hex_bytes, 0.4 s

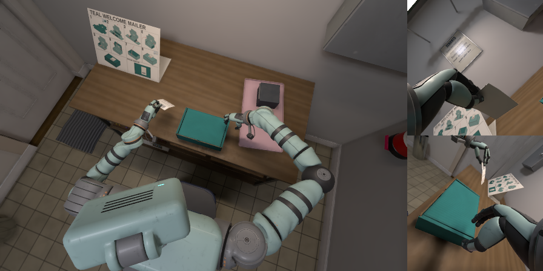R 147 852 345, -5 100 -4, -83 -2 55, 42, tips 13 13 104, 18 67 105, 4 67 105. L -200 799 422, 34 59 73, -25 81 -54, 0, tips 13 -33 104, 18 -41 105, 3 -43 105. Base. Camera 1797, 1 95 32, 100 -1 0

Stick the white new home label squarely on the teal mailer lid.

7DD8F982987183A70D8758018138018007E28007FF7F2808CBB81182080075C788FFF800800800800800800800800800800800800
